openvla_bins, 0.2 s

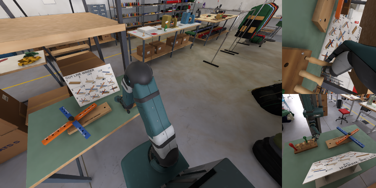R -176 32 867, 13 -20 97, -99 -11 11, 4, tips 15 32 124, 16 58 125, 7 44 66. Base. Head -25 47. Camera 753, 0 -69 -73

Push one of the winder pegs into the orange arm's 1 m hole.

115 120 114 128 124 124 0 128 128 128 128 128 128 128 128 127 128 128 128 128 128
